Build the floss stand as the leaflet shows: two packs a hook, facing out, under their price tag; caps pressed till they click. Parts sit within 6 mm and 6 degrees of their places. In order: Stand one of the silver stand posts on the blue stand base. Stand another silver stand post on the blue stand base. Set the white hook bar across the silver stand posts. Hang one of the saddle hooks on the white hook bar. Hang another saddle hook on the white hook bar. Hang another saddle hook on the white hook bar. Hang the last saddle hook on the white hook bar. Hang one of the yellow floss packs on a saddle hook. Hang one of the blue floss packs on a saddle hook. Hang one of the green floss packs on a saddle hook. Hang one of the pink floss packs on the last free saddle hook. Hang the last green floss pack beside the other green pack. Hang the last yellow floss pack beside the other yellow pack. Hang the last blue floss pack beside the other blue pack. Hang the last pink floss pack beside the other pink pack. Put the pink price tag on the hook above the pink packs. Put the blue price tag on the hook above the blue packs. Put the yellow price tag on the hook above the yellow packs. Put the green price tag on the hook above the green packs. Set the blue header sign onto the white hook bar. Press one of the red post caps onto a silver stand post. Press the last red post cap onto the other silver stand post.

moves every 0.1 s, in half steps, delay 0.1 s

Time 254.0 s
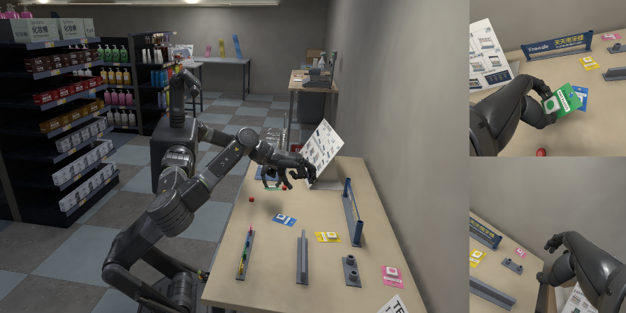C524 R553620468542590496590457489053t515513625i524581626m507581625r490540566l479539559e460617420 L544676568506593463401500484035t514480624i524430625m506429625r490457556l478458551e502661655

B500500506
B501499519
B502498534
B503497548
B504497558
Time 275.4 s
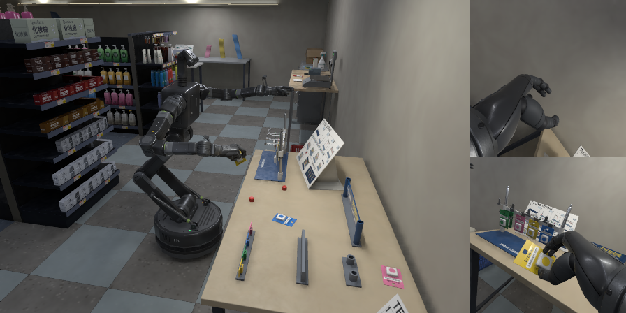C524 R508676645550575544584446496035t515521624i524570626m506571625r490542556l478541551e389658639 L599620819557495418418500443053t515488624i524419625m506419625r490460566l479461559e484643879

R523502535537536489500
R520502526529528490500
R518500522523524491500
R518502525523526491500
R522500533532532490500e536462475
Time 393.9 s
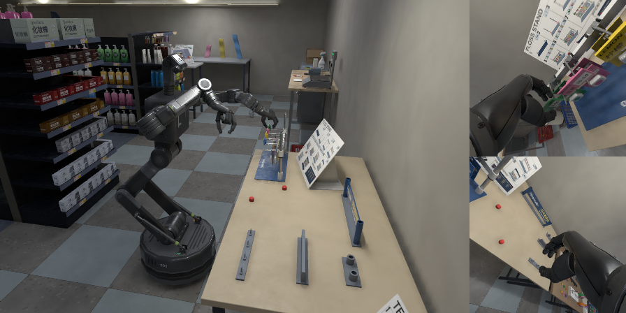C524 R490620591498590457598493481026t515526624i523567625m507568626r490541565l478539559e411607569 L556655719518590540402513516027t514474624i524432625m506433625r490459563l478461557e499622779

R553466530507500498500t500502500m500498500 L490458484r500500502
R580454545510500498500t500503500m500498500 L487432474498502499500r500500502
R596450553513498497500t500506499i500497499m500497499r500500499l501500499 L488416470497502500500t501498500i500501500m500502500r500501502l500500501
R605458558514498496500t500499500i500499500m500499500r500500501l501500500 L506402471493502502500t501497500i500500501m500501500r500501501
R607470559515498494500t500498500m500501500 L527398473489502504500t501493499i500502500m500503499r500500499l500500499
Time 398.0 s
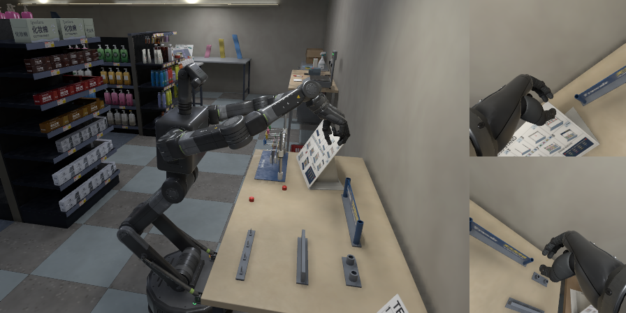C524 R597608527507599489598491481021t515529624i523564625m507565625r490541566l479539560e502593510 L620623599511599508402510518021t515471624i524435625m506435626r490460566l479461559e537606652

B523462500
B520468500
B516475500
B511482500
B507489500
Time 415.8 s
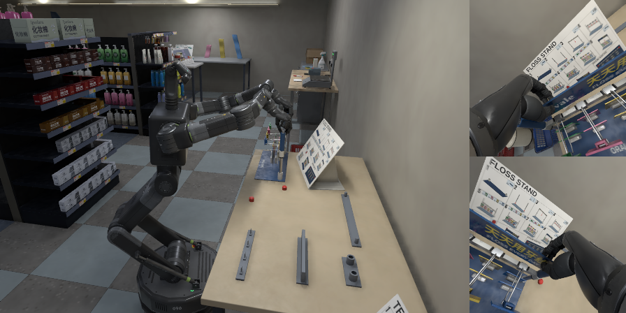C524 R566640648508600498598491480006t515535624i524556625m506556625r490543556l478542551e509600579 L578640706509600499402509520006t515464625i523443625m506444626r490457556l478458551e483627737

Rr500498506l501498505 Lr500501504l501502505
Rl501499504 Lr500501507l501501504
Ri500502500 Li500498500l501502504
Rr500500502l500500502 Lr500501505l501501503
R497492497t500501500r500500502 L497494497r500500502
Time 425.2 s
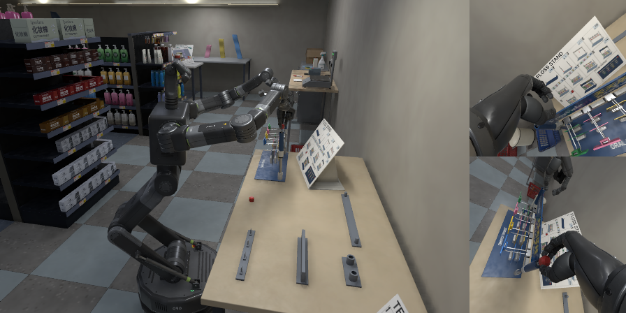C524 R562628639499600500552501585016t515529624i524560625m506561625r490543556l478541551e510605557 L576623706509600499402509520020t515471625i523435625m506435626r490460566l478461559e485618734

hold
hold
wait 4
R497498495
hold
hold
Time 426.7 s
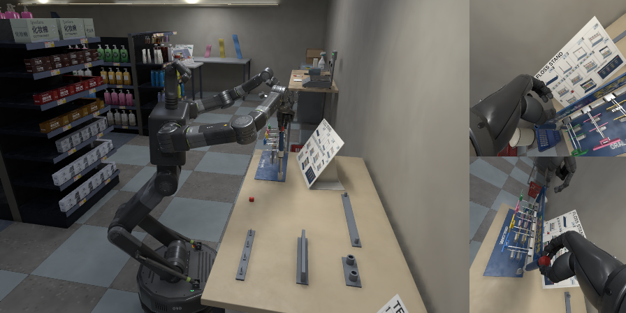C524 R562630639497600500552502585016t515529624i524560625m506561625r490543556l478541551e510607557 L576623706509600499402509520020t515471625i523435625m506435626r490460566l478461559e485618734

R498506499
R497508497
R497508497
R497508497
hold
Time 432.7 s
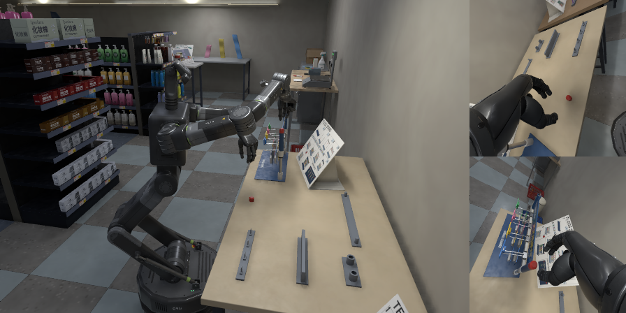C524 R563616639497600500552502585042t515518624i523575626m506575626r490541566l479539560e509599562 L515660597501600500445500583042t515482625i523425625m506424626r490460566l478461559e504634693

L529622449500508500500
L525608456500508500500
L519584467498506499500
L514550480e494520485
L505524494
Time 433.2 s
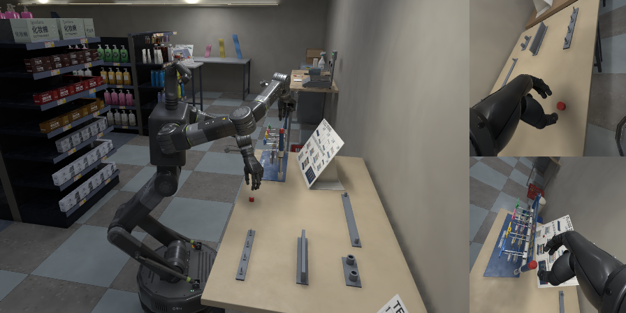C524 R563616639497600500552502585042t515518624i523575626m506575626r490541566l479539560e509599562 L522688584500600501451499587042t515482625i523425625m506424626r490460566l478461559e502649683

L502502501498500499500
hold
L500498503
hold
hold
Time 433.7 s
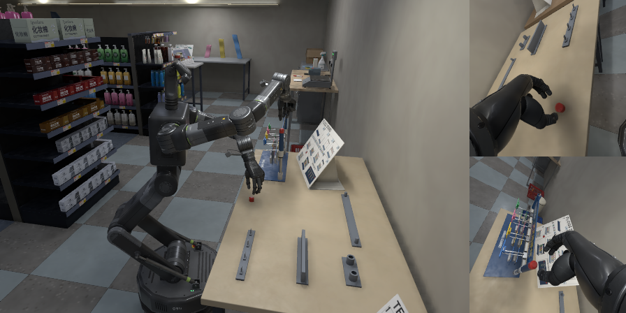C524 R563616639497600500552502585042t515518624i523575626m506575626r490541566l479539560e509599562 L523691583500600500452500588042t515482625i523425625m506424626r490460566l478461559e501650683

R497498503
L500498503
R497498503
R497498503 L499498502
hold
hold
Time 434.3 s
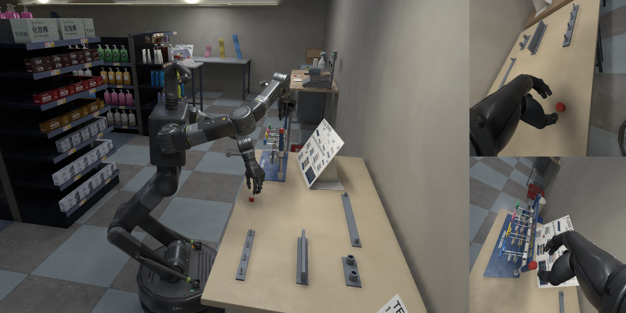C524 R563616639497600500552502585042t515518624i523575626m506575626r490541566l479539560e509599562 L523691584500600500452500588042t515482625i523425625m506424626r490460566l478461559e501650683

L496524499
L494548498
L493558499
L497548500
L499530502
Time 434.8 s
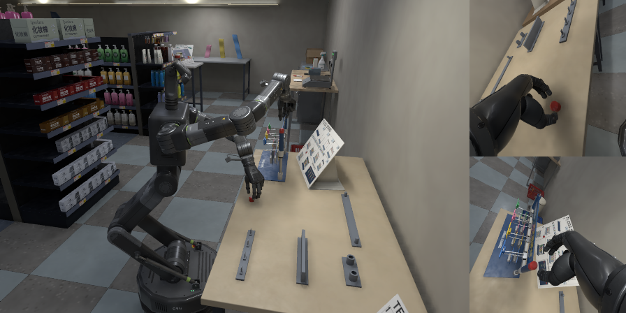C524 R563616639497600500552502585042t515518624i523575626m506575626r490541566l479539560e509599562 L522699583500600500452500588042t515482625i523425625m506424626r490460566l478461559e500654683

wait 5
L497496500
hold
hold
hold
Lt500494500i500504500m500506500
hold
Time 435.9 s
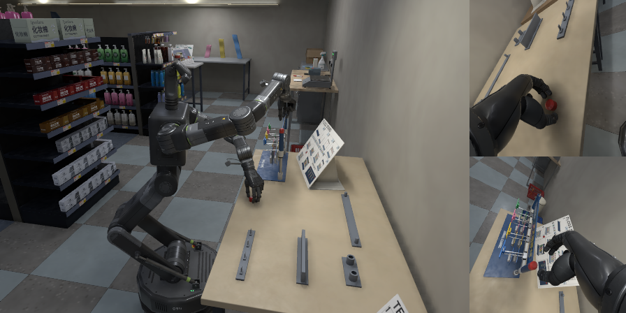C524 R563616639497600500552502585042t515518624i523575626m506575626r490541566l479539560e509599562 L522703583500600500452500588042t515482625i523425625m506425626r490460566l478461559e499656682

Lt500494500i500504500m500506500
Lt500495500i500504500m500506500
Lt500495500i500504500m500506500
Lt500495500i500504500m500506500
Lt500495500i500504500m500506500
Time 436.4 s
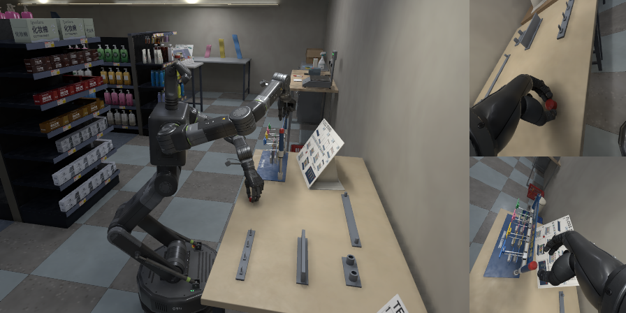C524 R563616639497600500552502585042t515518624i523575626m506575626r490541566l479539560e509599562 L522703583500600500452500588024t515473625i523432625m506435626r490460566l478461559e499656682

Lt500498500i500504501m500503500
Lt500500499i500504500m500500499
Li500505500m500500499
Li500506499
Lt500496499i500502499m500502499
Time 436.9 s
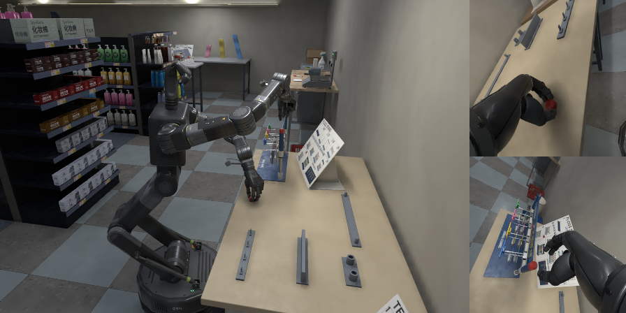C524 R563616639497600500552502585042t515518624i523575626m506575626r490541566l479539560e509599562 L522703583500600500452500588021t515473624i524438626m506436625r490460566l478461559e499656682

Lt501488497i499504498m500506498r500500498l501499498
Lt502482495i499506498m500508497r500500497
Li499507498l501499497
Lr500500497
Lt501485496r500500497l501500498
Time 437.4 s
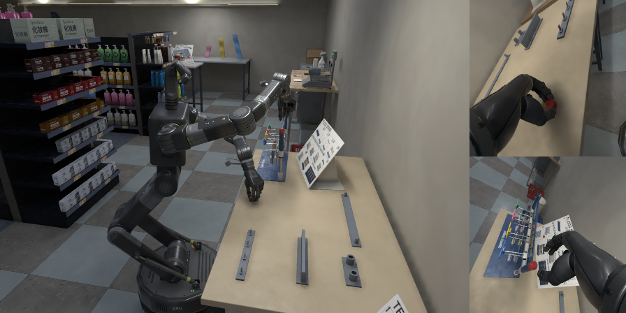C524 R563616639497600500552502585042t515518624i523575626m506575626r490541566l479539560e509599562 L522703583500600500452500588018t515470624i524438625m507437625r490460563l479460557e499656682

Ll500500498
Lr500500497l500500498
L497494500
L497472500m499508497r500499497l500499498
L497444503
L494410511500498500500
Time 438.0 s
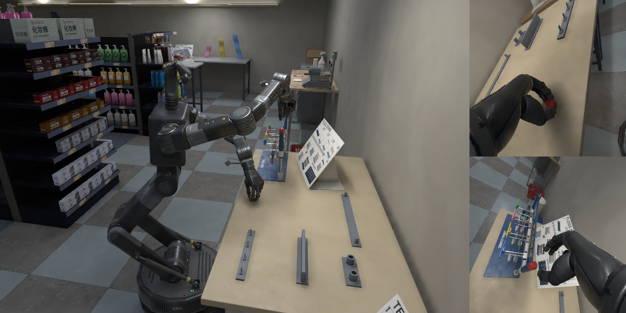C524 R563616639497600500552502585042t515518624i523575626m506575626r490541566l479539560e509599562 L522701583500600500452500588017t515470624i524438625m507437625r490459559l479460554e499655682

L491388521500496500500r500499498l500499498e520440516
L482378537500490500500
L477380553500486500500t502483495i498509497m500509496
L472382562502484501500t502481494i498510497m500510496r499499499
L471384564502484501500t502479493i498511496m500511495
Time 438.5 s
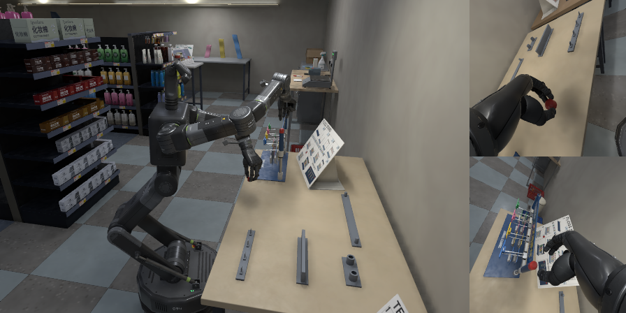C524 R563616639497600500552502585042t515518624i523575626m506575626r490541566l479539560e509599562 L519675590500600499446501584017t515470624i524438625m506438625r490458557l478459551e503642688

L472384562502484501500
L474384564500484500500e501430537
L476386568502482501500e497428542
L480388574502480501500e492430545
R497498500 L493400585502476501500
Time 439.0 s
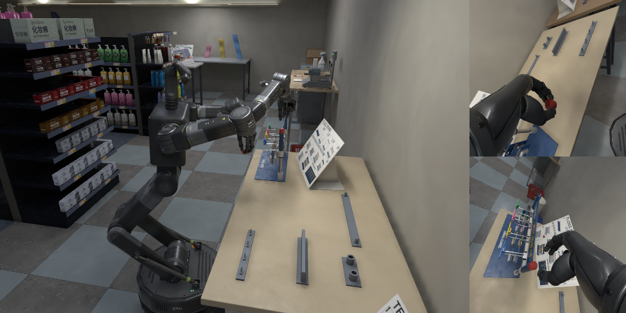C524 R563616639497600500552502585042t515518624i523575626m506575626r490541566l479539560e509599562 L513646606501600499435501576017t515470624i523439625m507438625r489457556l478458551e504626699

L506412598502472501500
L522432609502466501500
L537450616500464500500
L547470619500462500500
L556484621500460500500t502481495i499508498m499508497
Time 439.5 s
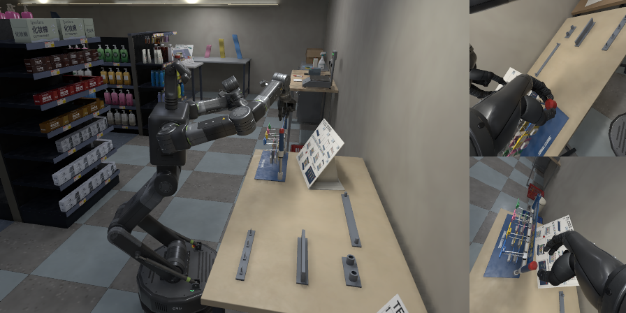C524 R563616639497600500552502585042t515518624i523575626m506575626r490541566l479539560e509599562 L516626631500600500417500556017t515471624i523439625m507438625r489457556l478458551e498615715

L559494621502460501500t502479493i499509497m499509496
L560498616502460501500t502481494i499508497
L560498613503462500500t501485496i499507498m500507498
L564498614501462498500t501483495i498508498m500508497
L565498613501464498500t501484495i498507498e463500542
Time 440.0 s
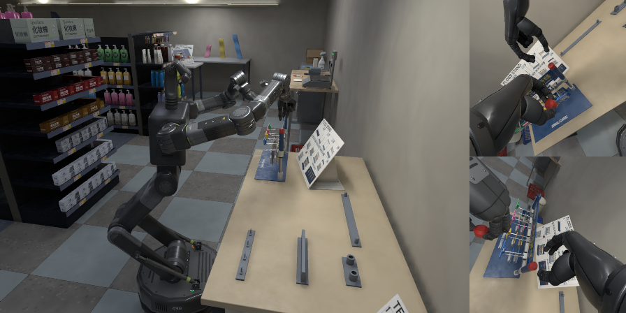C524 R563616639497600500552502585042t515518624i523575626m506575626r490541566l479539560e509599562 L531624662500600500403500525017t516470624i524439625m506438625r489457556l478458551e487617732

L568498613500466500500t501482494i498509497m500509496
L569496608501468498500t502480493i499510496m500510495
L572498605501470498500t502479492m499511495
L576498603501474498500
L581498603501476498500m499510496
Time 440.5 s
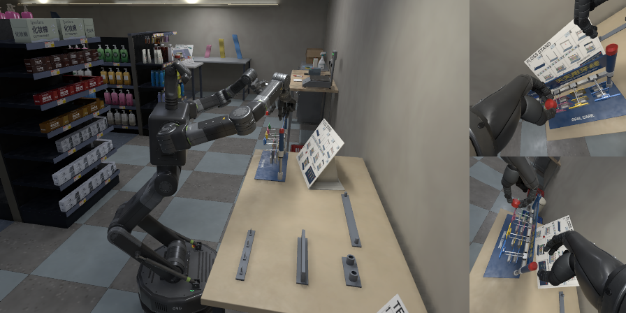C524 R563616640497600500552502585042t515518624i523575626m506575626r490541566l479539560e509599562 L549624691500600500400500496017t515470624i524439625m506438625r489457556l478458551e480618740

L581498600501478498500
L584496600501478498500
L583496594501480498500
L580496591501480498500
L564496573503484497500
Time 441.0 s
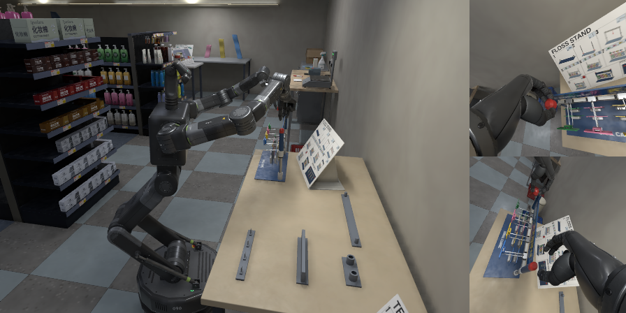C524 R563616640497600500552502585042t515518624i523575626m506575626r490541566l479539560e509599562 L570624718499600499403499476016t516470624i524439625m506438625r489457556l478458551e483616736

L546496551503490497500
L524496522503494497500
L509496505
L500494497501500498500t501483495i498508498m500509497
Lt501486496i498507498m500507497
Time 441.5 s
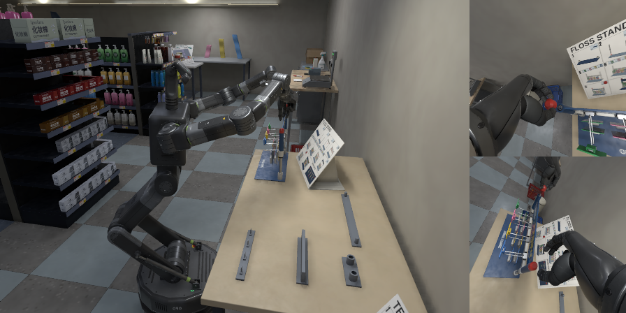C524 R563616639497600500552502585042t515518624i523575626m506575626r490541566l479539560e509599562 L580624730500600500406500467016t516470624i524439625m506438625r489457556l478458551e488612730

hold
L498504493503500500500
L496518492e496506507
L496528492503500500500
L497526495502500501500
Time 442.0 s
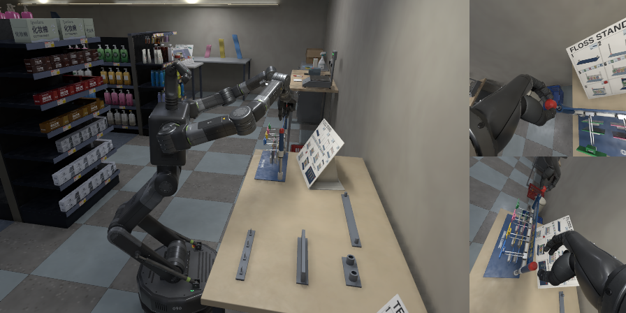C524 R563616639497600500552502585042t515518624i523575626m506575626r490541566l479539560e509599562 L580626729500600501405500468017t515471624i523438625m506438625r489457556l478458551e488613731

L497516495
hold
L497498497
hold
hold
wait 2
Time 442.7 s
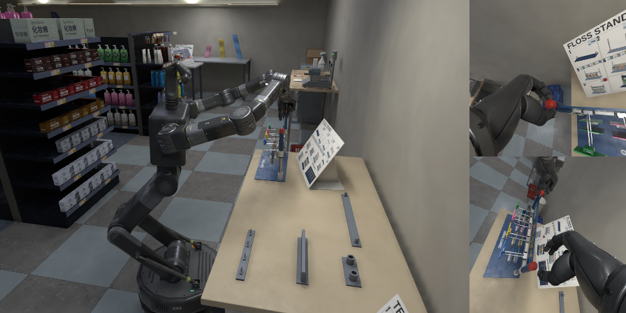C524 R563616639497600500552502585042t515518624i523575626m506575626r490541566l479539560e509599562 L580630729499600502405500468017t515471624i523438625m506438625r489457556l478458551e487615732

L497496495
hold
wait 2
L498498499
L499498502
hold
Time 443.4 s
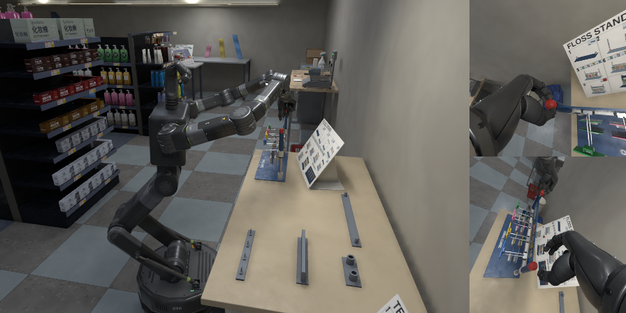C524 R563616639497600500552502585042t515518624i523575626m506575626r490541566l479539560e509599562 L580630729499600502405500468017t515471624i523438625m506438625r489457556l478458551e487615732

hold
Lt500485496
hold
hold
L497498497
L497500497
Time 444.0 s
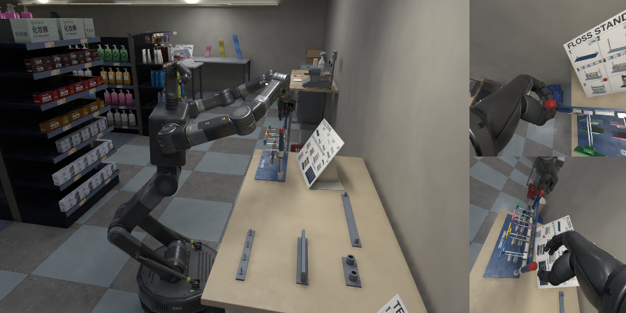C524 R563616640497600500552502585042t515518624i523575626m506575626r490541566l479539560e509599562 L580630729499600502405500468017t515471624i523439625m506438625r489457556l478458551e487615732

L498502499
L498504499
L497504497
L497506497
L497506497
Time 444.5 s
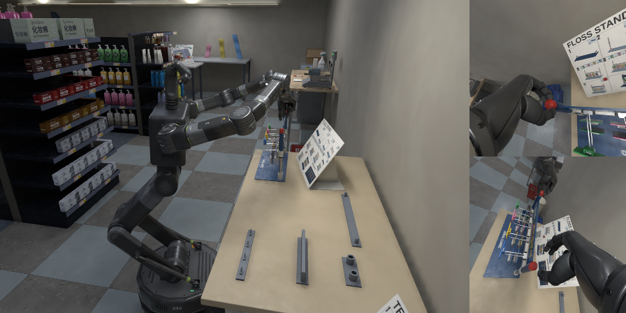C524 R563616640497600500552502585042t515518624i523575626m506575626r490541566l479539560e509599562 L580631729499600502405500468017t515471624i523439625m506438625r489457556l478458551e487615732

L497508497
L497504497
hold
hold
L498504496t502478493i499510497m500510496
L498510496t502477492m500511495
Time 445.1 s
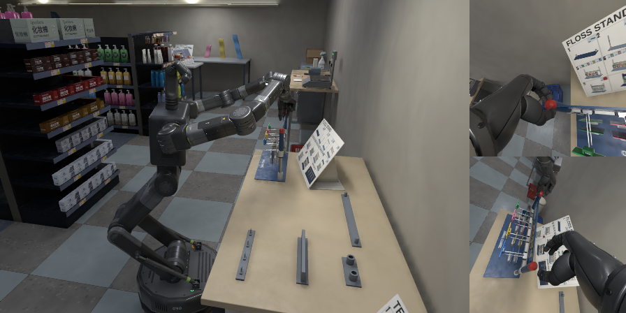C524 R563616639497600500552502585042t515518624i523575626m506575626r490541566l479539560e509599562 L580633729499600502405500468017t515471624i523439625m506438625r489457556l478458551e486617733

L498514499t502475491i498511496m500512495
L498518499t503472489i498513495m499514494
L498524499t503469487i498514494m499515493
L498528499t503468486i498515494m499516493
hold
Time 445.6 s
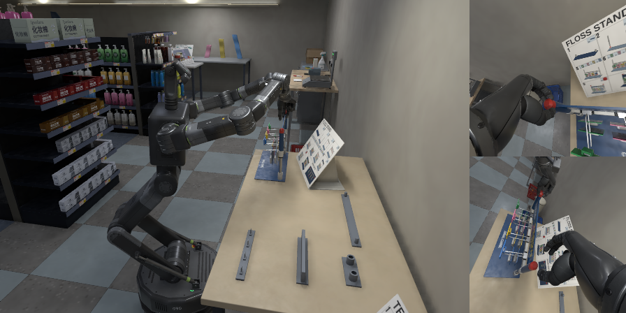C524 R562616639497600500552502585042t515518624i523575626m506575626r490541566l479539560e509599562 L580634729501600502405501468015t515469624i524440624m506438624r489457556l478458551e486618733

Lt504468486i497514495m500515494
hold
hold
L499508502t503472489i498512496m499513495
L497496500t502476491i498510497m499511496
L498494499t502478492i498509497m499510496
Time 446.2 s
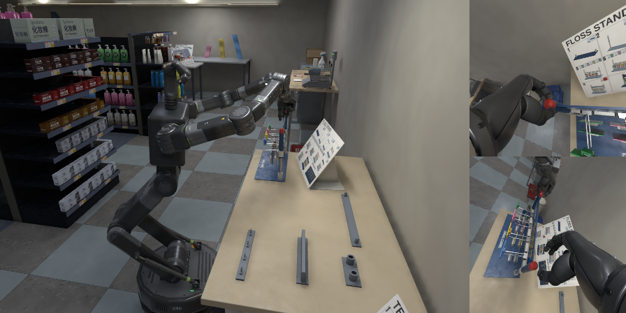C524 R562616639497600500552502585042t515518624i523575626m506575626r490541566l479539560e509599562 L580634729501600502405501468015t515469624i524440624m507438624r489457556l478458551e486618733

Lt502480493i498509497m499509496
Lt502481494i498508498m499509497
Lt501488496i499505498m499506498r500499499
Lt501488497
Lt501488497i499505498m500505498
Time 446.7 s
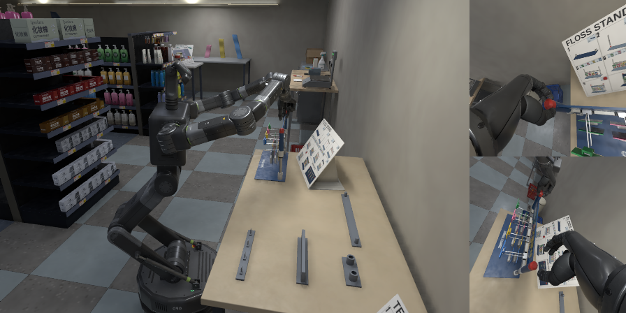C524 R563616640497600500552502585042t515518624i523575626m506575626r490541566l479539560e509599562 L580634729499600502405500468016t515470624i523439625m506438625r489457556l478458551e486617733

Lt501491498i499504499m500504499
Lt500497499i500501500m500501500
Lt500500499i500499500m500499500
Lt500501500i500499500m500499500
Lt500501500i500498500m500498500
Lt500502500i500497500m500497500
Lt500505500i500493500m500494500r500501501l500501501
Lt500509500i500489500m500490500r500503503
Lr500502507l500501504
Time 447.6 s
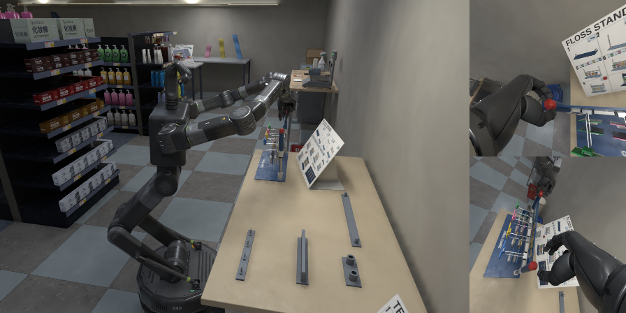C524 R563616640497600500552502585042t515518624i523575626m506575626r490541566l479539560e509599562 L580634729499600502405500468025t515474624i524435625m506433625r490457556l478459551e486617733

Li500494500r500500505l501501504
Lr500500503l501501506
Lr500500502
L497494497r500500502l501501504
L497476497r500500502l500500502
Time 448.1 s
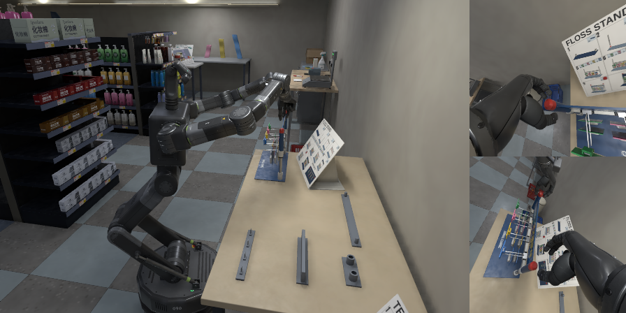C524 R563616639497600500552502585042t515518624i523575626m506575626r490541566l479539560e509599562 L580634729499600502405500468041t515482624i524425625m506425625r490459562l479461557e486617733

L497454497r500500502
L498436496
L498430496r500500501
L498436496r500501501
L497448497
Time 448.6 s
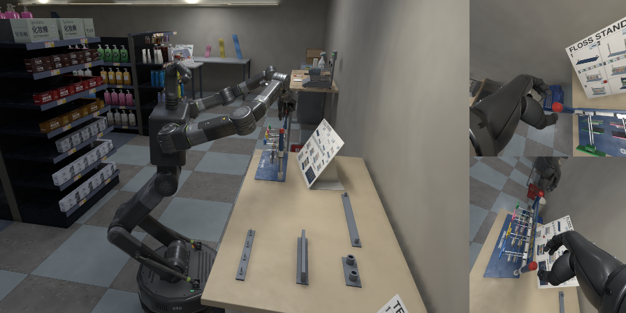C524 R563616639497600500552502585042t515518624i523575626m506575626r490541566l479539560e509599562 L580623729499600501405500468042t515482624i524425625m506425625r490459565l478461559e488611729

L497470497
hold
hold
hold
hold
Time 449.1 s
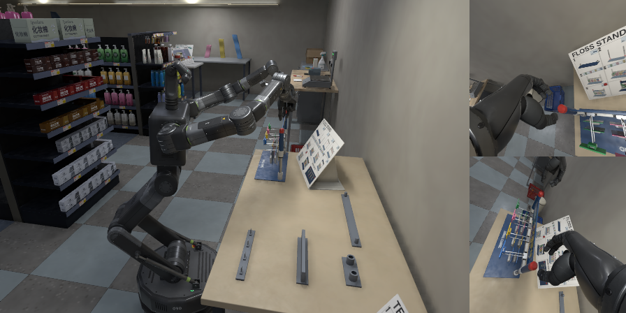C524 R563616640497600500552502585042t515518624i523575626m506575626r490541566l479539560e509599562 L580616729499600502405500468042t515482624i524425625m506425625r490460566l478461559e489607726

L497496497
hold
hold
hold
hold
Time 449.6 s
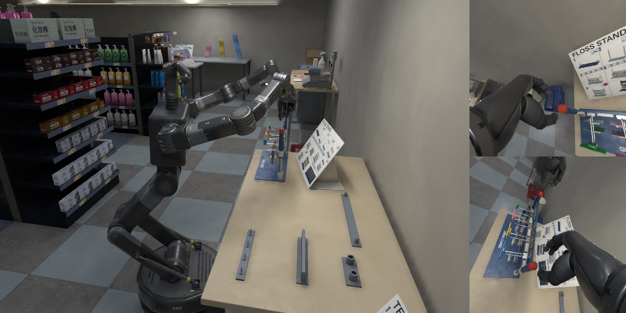C524 R563616639497600500552502585042t515518624i523575626m506575626r490541566l479539560e509599562 L580616729499600502405500468042t515482624i524425625m506425625r490460566l478461559e489606726

done
